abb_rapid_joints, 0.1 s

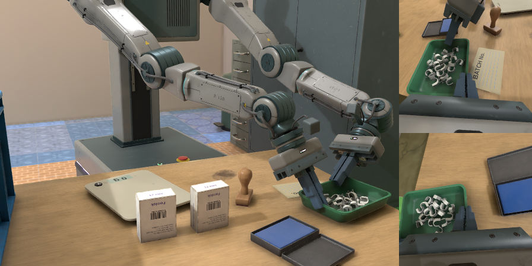R joints 52 -16 31 -6 -50 -168, 850 -7 31, 53 17 -83, 5 -98 -17, 2. L joints 53 3 23 -123 76 -109, 787 119 31, 15 -79 -59, -98 -5 -17, 2. Torso joints 342. Camera 1373 -608 390, -82 50 -27, 52 85 0
T_ROB_R: MoveAbsJ [51.9,-15.7,31.1,-6.5,-50.3,-168.0], vmax, fine, tool0;
T_ROB_R: g_MoveTo 2.1;
T_ROB_L: MoveAbsJ [53.2,3.3,23.2,-122.7,75.9,-109.3], vmax, fine, tool0;
T_ROB_L: g_MoveTo 2.1;
Set_torso [342.4];

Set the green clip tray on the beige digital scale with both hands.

T_ROB_R: MoveAbsJ [51.5,-15.8,32.4,-6.4,-51.2,-168.2], vmax, fine, tool0;
T_ROB_R: g_MoveTo 3.0;
T_ROB_L: MoveAbsJ [52.5,3.3,25.2,-122.9,76.6,-108.3], vmax, fine, tool0;
T_ROB_L: g_MoveTo 3.0;
Set_torso [357.3];
